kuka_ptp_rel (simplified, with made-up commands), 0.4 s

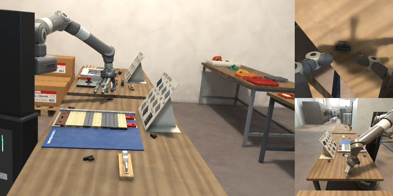R joints -16 75 -51 75 33 67 133, 679 -180 49, -8 -13 -99, -98 20 5, 43, tips 0 -34 158, 30 124 158, 0 32 160, -30 124 157. Torso joints 907. Base. Camera -1312 -1025 541, 94 26 -23, 29 -95 9

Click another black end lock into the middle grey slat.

PTP_REL {A1 0.92, A2 2.25, A3 0.83, A4 -1.31, A5 1.80, A6 -1.03, A7 1.38}
GRIP(42.7)
